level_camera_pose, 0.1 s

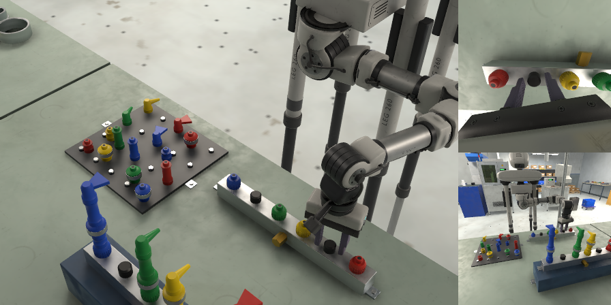R 210 914 721, 1 100 0, -88 1 48, 41. Base. Camera 966, 0 67 74, 100 0 0
R552728430501600500412501548041 B500500500

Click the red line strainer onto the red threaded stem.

R552724431
